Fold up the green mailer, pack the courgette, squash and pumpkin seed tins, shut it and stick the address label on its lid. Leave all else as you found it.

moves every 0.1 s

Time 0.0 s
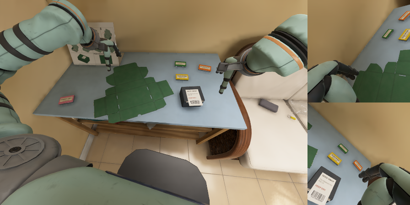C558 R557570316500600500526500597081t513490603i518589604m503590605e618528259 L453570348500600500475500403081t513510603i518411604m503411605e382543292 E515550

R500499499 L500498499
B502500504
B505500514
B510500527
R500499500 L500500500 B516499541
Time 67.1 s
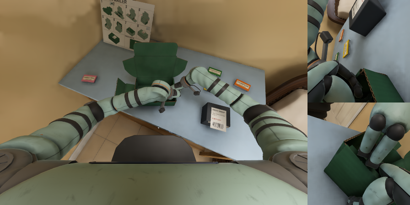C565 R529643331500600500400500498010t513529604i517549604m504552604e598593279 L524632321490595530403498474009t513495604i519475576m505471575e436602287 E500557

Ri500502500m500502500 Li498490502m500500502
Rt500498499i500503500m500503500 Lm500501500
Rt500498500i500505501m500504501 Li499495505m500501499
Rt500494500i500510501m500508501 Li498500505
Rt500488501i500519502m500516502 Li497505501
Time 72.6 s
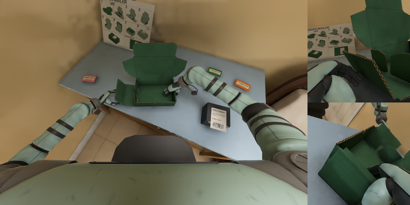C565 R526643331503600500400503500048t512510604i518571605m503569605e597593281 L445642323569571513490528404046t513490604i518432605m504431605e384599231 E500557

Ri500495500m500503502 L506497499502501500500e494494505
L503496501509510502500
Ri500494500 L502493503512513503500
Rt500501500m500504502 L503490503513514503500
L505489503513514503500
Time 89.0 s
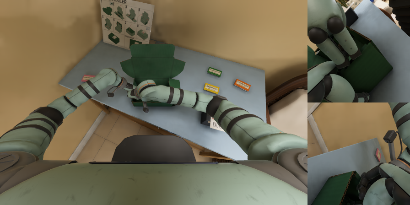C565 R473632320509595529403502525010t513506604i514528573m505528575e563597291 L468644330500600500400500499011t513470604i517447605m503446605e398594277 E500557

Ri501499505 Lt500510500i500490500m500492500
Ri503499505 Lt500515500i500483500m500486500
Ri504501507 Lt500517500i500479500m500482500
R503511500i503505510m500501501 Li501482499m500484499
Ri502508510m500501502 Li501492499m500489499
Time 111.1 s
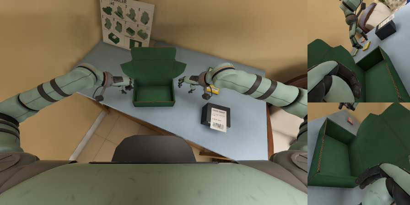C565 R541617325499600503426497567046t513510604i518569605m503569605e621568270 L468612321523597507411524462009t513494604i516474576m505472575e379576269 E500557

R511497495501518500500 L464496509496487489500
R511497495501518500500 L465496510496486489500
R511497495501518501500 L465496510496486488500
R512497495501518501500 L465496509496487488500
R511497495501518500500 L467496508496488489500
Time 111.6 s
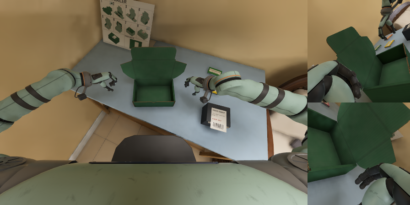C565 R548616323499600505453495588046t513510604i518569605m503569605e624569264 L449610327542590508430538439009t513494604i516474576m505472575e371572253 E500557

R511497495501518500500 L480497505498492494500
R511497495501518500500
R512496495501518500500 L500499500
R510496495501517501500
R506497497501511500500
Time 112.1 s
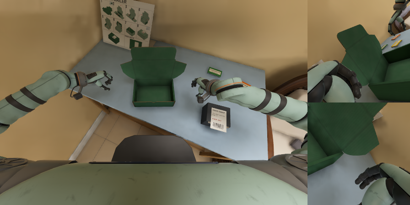C565 R553614321499600507484493599046t513510604i518569605m503569605e625571261 L445609328544589509434539436009t513494604i516474576m505472575e370572250 E500557

hold
hold
hold
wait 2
L502499498
hold
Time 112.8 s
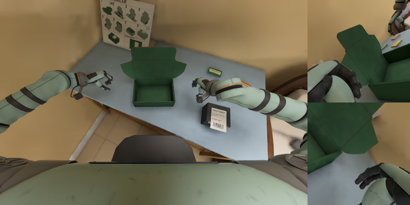C565 R553614321500600507486493599046t513510604i518569605m503569605e624571262 L446609328544589509434539436009t513494604i516474576m505472575e370572250 E500557

hold
hold
R514504517499506500500t500494500i500505500m500505500
R528510535499512501500t500489500i500511500m500510500
R532512541500514501500t500489500i500511500m500511500
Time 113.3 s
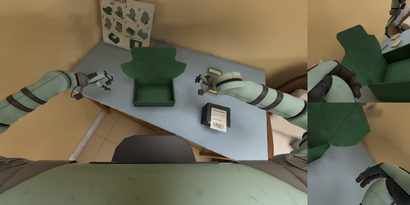C565 R561618331500600506497494600060t513503605i518576605m503576605e624572262 L446609328544589509434539436009t513494604i516474576m505472575e370572250 E500557

R532511541500514500500m500507500
R532510541500515500500
R533510540500515500500
R534509538500513500500
R536508536500512500500
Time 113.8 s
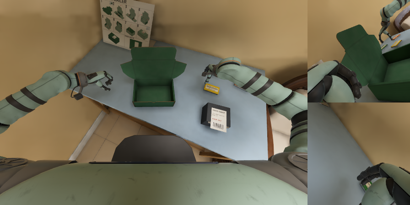C565 R579624353501600503523497597070t513498604i518580605m503581605e620575268 L446609328544589509434539436009t513494604i516474576m505472575e370572250 E500557

R536506533500511499500
R535505531501509499500
R534504528501508500500
R532503525500508500500
R530502523501508499500
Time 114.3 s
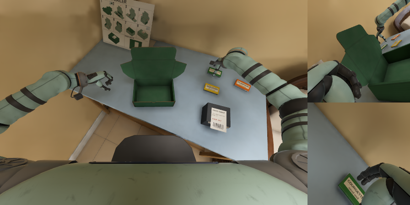C565 R598627369501600502539498592070t513498604i518580605m503581605e614575276 L446609327544589509434539436009t513494604i516474576m505472575e370572250 E500557

R528502521501507499500
R525502519500506500500
R521502517501505500500
R512500510501503499500
hold
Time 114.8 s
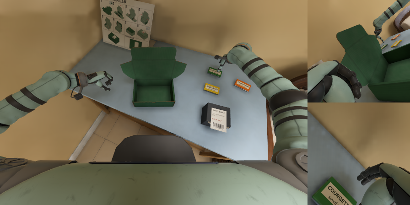C565 R609629378502600502547498588070t513498604i518580605m503581605e609575283 L446609327544589509434539436009t513494604i516474576m505472575e370572250 E500557

hold
L500498499
R500499499
hold
R500505499
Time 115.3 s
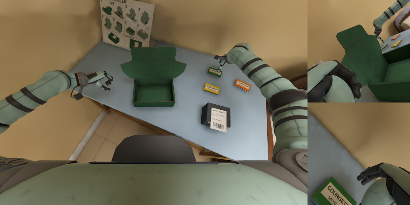C565 R609629378502600502547497588070t513498604i518580605m503581605e609575283 L446609327544589509434539436009t513494604i516474576m505472575e370572250 E500557

R500515500
R500522500
R501523500
R501521499
R500518499
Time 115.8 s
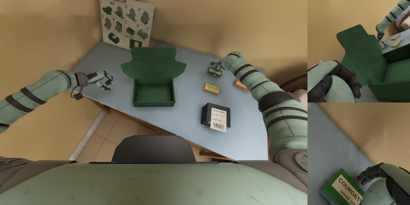C565 R609642378502600502547497588070t513498604i518580605m503581605e604580284 L446609327544589509434539436009t513494604i516474576m505472575e370572250 E500557

R500511499
hold
R500499498
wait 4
Rt500499500
R499498499
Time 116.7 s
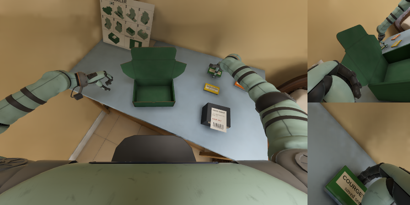C565 R609644378502600502547497588070t513498604i518580605m503581605e603581285 L446609327544589509434539436009t513494604i516474576m505472575e370572250 E500557

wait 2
Rt500501500
Rt500503500i500496500m500497500
Rt500506500i500494500m500495500
Ri500494500
Rt500505500i500494500m500495500
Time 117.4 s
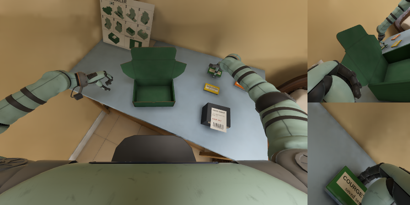C565 R609644378502600502547497588062t513502604i518575605m503577605e603581285 L446609327544589509434539436009t513494604i516474576m505472575e370572250 E500557

Rt500505500i500494500m500495500
Rt500505500i500494500m500495500
Rt500501500i500499500m500495500
Rm500495500
Rt500505500i499497500m500499499
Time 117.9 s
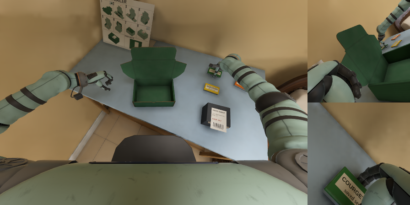C565 R609644378502600502547497588055t513503604i518571605m503571605e603581285 L446609327544589509434539436009t513494604i516474576m505472575e370572250 E500557

Rt500514500i499491500m500498499
Rt501522498i499487499m500495499
Rt501523498i500487499m500494499
R501497499t501523497i500485498m500492499
R501489499
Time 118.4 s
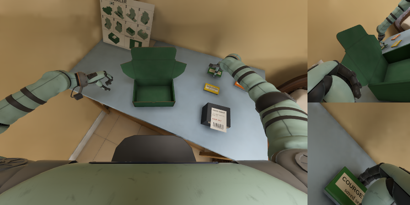C565 R609643378502600502547497588051t512506604i518570605m503571605e603581285 L446609327544589509434539436009t513494604i516474576m505472575e370572250 E500557

R499479498
R493475493500498500500
R486475487500496500500e517491489
R479480480500495501500
R475484476500494501500
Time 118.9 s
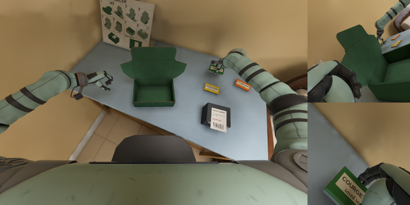C565 R604633374503600503543497590051t512507604i518570605m503571605e611577279 L446609327544589509434539436009t513494604i516474576m505472575e370572250 E500557

R472486474499493500500
R469486473499493500500
R467487472499493501500
R465487470499492501500
R464488469499491501500
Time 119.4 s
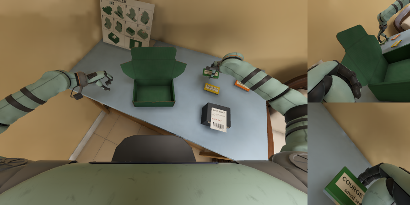C565 R586625358502600503530497595051t512507604i518570605m503571605e618575271 L446609327544589509434539436009t513494604i516474576m505472575e370572250 E500557

R462489470499491501500
R460491470499491500500
R459493469498492500500e499501501
R458494469498492501500
R458495470499491501500
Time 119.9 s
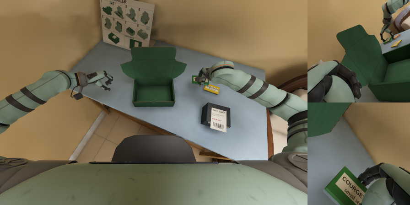C565 R564621342502600502514498599051t512507604i518570605m503571605e618576269 L446609328544589509434539436009t513494604i516474576m505472575e370572250 E500557

R457497472499491501500
R455497474499491501500
R453497479499493500500
R451497485499495500500
R450496491
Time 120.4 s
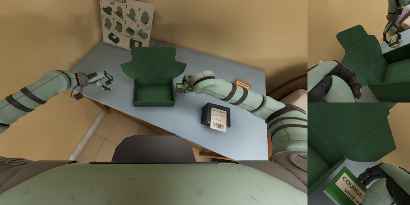C565 R539620330501600501500499600051t512507604i518570605m503571605e608585276 L446609328544589509434539436009t513494604i516474576m505472575e370572250 E500557

R449496496
R449499499500499500500
R450503500
R454509501e458509515
R458514501e462507511
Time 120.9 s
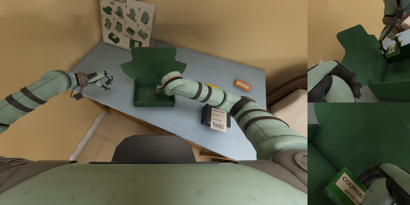C565 R512622329502600500499500600051t512507604i518570605m503571605e583593288 L446609328544589509434539436009t513494604i516474576m505472575e370572250 E500557

R466518501e469507506
R473522501e477506502
R484525500e487505499
R494526500
R500524500
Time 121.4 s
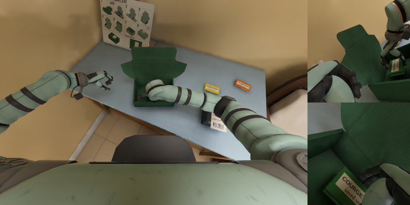C565 R499636330502600501499499600051t512507604i518570605m503571605e572597289 L446609327544589509434539436009t513494604i516474576m505472575e370572250 E500557

R502520499
R502516498500500501500
R502513498
R501506499
R502503499
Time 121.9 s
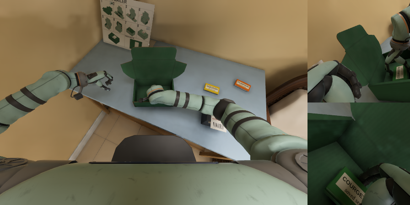C565 R499643330501600501499499600051t512506604i518569605m503570605e572599287 L446609328544589509434539436009t513494604i516474576m505472575e370572250 E500557

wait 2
Rt501511500i500493500m500496500
Rt500501500i500501500m500500501
Rt500499500m500501500
Rt500499500i500502500m500502500
Rt500499500i500503500m500503500
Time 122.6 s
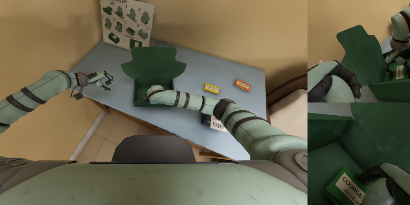C565 R499643330501600501499499600054t512504604i518570605m503571605e572599287 L446609328544589509434539436009t513494604i516474576m505472575e370572251 E500557

Rt500498500i500504500m500504500
Rt500493500i500512500m500511500
Rt500491500i500514500m500513500
Ri500516499m500512500
Rt501499500i500513498
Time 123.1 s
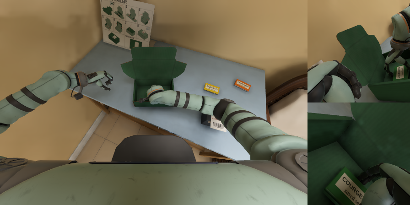C565 R499643330501600502499498600074t512495604i518582605m503582604e572599288 L446609328544589509434539436009t513494604i516474576m505472575e370572251 E500557

R501491500t501502500i500503499
R502469499t501503500i500496501e501493506
R508454497i500494501m500498500e506490507
R518454496m500495500e514491504
R531464496e525492500
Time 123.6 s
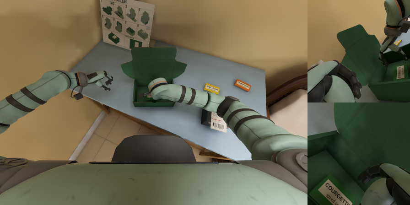C565 R501630329500600501499499600073t513498604i518582605m503585605e576596289 L446609328544589509434539436009t513494604i516474576m505472575e370572250 E500557

R543476496t499500500e537491494
R551485496e545489488
R553491497e547486484
R553494498500502499500
R553495499500506499500
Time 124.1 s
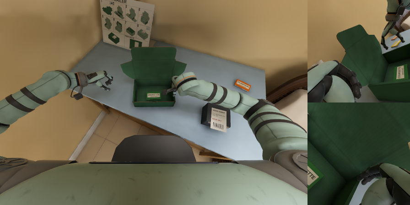C565 R528620328501600501500499600071t512498604i518581605m503581605e599589281 L446609328544589509434539436009t513494604i516474576m505472575e370572250 E500557

R552498500500508500500
R552501501500509500500
R552503503501509499500
R551504504501509499500
R550505506500509500500e524480479
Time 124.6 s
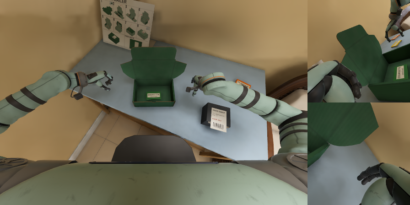C565 R557621330501600502516498599071t512498604i518581605m503581605e617581267 L446609328544589509434539436009t513494604i516474576m505472575e370572250 E500557

R550506508500509500500e520480481
R548507511501509499500e515484484
R545507513501509499500
R541507514501509499500
R536506515501508500500
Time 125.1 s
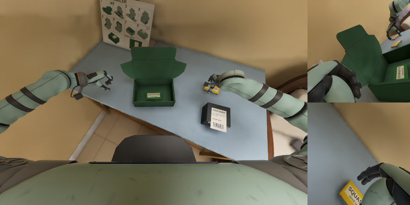C565 R582626337501600502532498595071t512498604i518581605m503581605e625572259 L446609328544589509434539436009t513494604i516474576m505472575e370572250 E500557

R531505514501507500500
R528505512500507499500
R520503508500505499500
R509501503501502500500
R502499500
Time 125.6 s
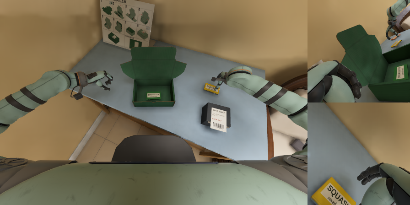C565 R595629342502600502542497591071t512498604i518581605m503581605e625572258 L446609328544589509434539436009t513494604i516474576m505472575e370572250 E500557

hold
hold
hold
R499510499
R499521499500501500500
R499524499
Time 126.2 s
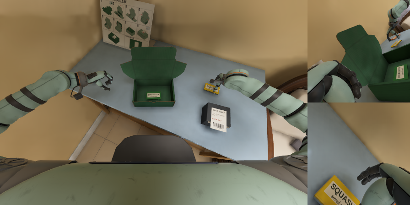C565 R594633343502600502542497591070t512498604i518581605m503581605e624575258 L446609328544589509434539436009t513494604i516474576m505472575e370572250 E500557

R499524499
R500520499
R500515499
R500508498
hold
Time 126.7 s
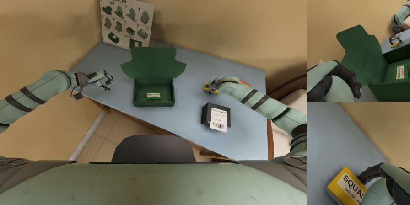C565 R594644342502600502542497591070t512498604i518581605m503581605e622581258 L446609328544589509434539436009t513494604i516474576m505472575e370572250 E500557

hold
hold
Rt500506500i500494500m500494500
hold
Rt500506500i500494500m500494500
Rt500506500i500494500m500495500
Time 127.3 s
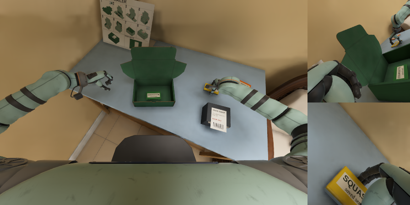C565 R594644342502600502542497591058t513504604i518575605m503575605e622581258 L446609328544589509434539436009t513494604i516474576m505472575e370572250 E500557

Rt500506500i500494500m500495500
Rt500502500i500498500m500495500
Rt500505500i500497500m500499500
Rt501513500i500492500m500497500
Rt501521498i500487499m500495499
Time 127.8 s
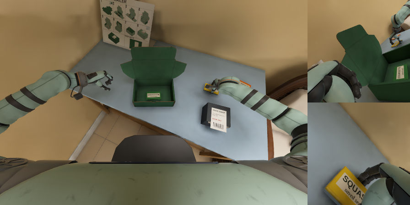C565 R594644342502600502542497591053t513506604i518572605m503573605e622581258 L446609328544589509434539436009t513494604i516474576m505472575e370572250 E500557

Rt501522497i500486499m500493499
R500492500t501522497i499485499m500492499
R501482500
R496475497500499500500m500492499
R486472492500496500500i500484498e506485502
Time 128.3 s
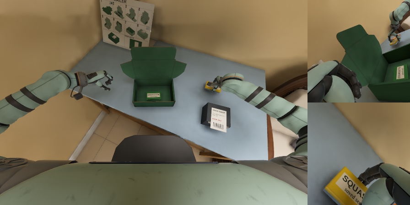C565 R593636342502600502541497591051t513508604i517571605m503572605e623578258 L446609328544589509434539436009t513494604i516474576m505472575e370572250 E500557

R477474488500493500500
R469477485499491500500
R463479483499490500500
R459480482499489500500
R454482484499488501500
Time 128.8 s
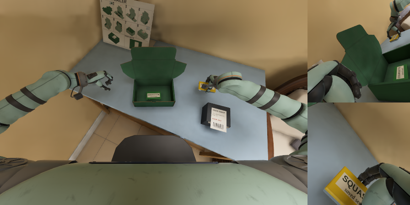C565 R574625333502600502524498597051t512507604i518571605m503572605e624574259 L446609328544589509434539436009t513494604i516474576m505472575e370572250 E500557

R450486488499488501500
R448490492499488500500
R446493495499488500500
R446495496499489501500
R447495497499491501500e468516529
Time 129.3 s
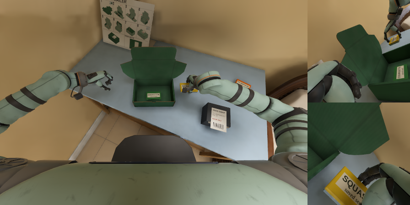C565 R545621330501600501502499600051t512507604i518571605m503572605e613583272 L446609328544589509434539436009t513494604i516474576m505472575e370572250 E500557

R446495497500494500500e463516530
R446496497e457517528
R447498497500500501500e453517525
R447502498e452515521
R450508500
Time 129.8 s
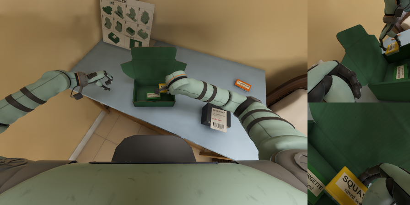C565 R515621329501600501499499600051t512507604i518571605m503572605e589592286 L446609327544589509434539436009t513494604i516474576m505472575e370572250 E500557

R454512501
R463518501
R473523501
R484525500
R495525499e497502498
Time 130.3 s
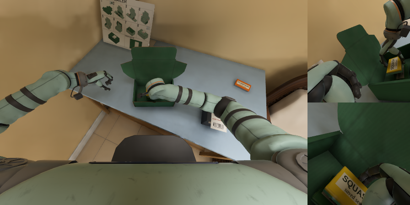C565 R499633330501600501499499600051t512507604i518571605m503572605e572597289 L446609327544589509434539436009t513494604i516474576m505472575e370572250 E500557

R501523499
R502518499
R501512499
R501504499
hold
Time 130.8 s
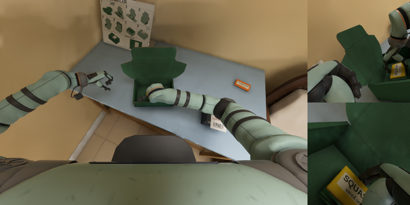C565 R499640331501600501499499600051t512508604i518570605m503571605e572598288 L446609328544589509434539436009t513494604i516474576m505472575e370572250 E500557

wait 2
Rt501511500i499493500m500497500
Rt500501500i500500501m500500501
Rt500499500i500501500m500501500
Rt500498500i500501500m500501500
Rt500498500i500501499m500502499
Rt500497500i500502500m500503500
Rt501490500i500508500m500508500
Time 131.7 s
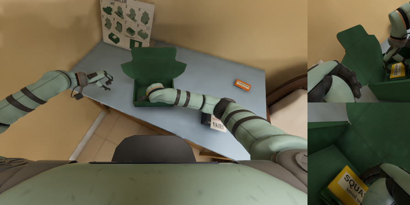C565 R499640330501600500499500600056t512506604i518574605m503575605e572598288 L446609328544589509434539436009t513494604i516474576m505472575e370572250 E500557

Rt501488500i500509500
Rt501488500i500505500m500504500
Rt501495500
R502486498t500502500
R504464497e502494506
